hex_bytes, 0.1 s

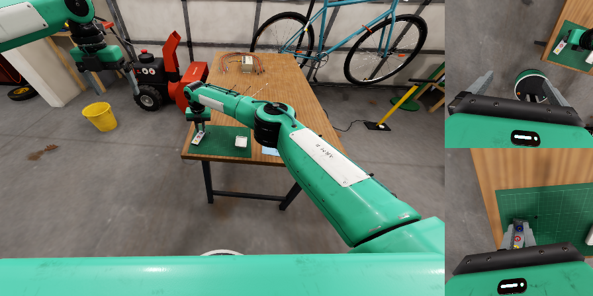R -108 541 595, 1 100 0, 100 -1 1, 20. L -337 260 471, 0 100 0, 100 0 1, 110. Camera 573, 0 75 66, 100 0 0

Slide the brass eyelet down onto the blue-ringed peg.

7F87FC747800800800D25800800800800800800000
